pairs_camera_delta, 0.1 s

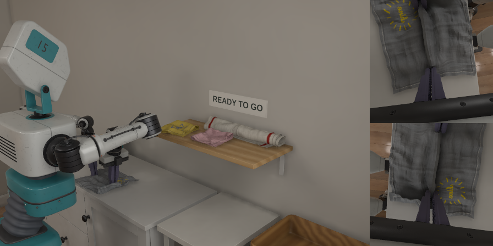R -333 285 1796, -9 91 40, 73 -21 65, 6. L -449 251 1913, 12 98 18, -73 21 -65, 3. Base. Camera 839, -1 -96 -29

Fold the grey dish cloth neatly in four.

R: position x=+1 y=+4 z=+0 grip=-3 | L: position x=-1 y=+5 z=+1 rotation rx=-0.3 ry=-0.1 rz=+0.2 grip=+3 | base forward=+0 left=+0 turn_left=+0.0
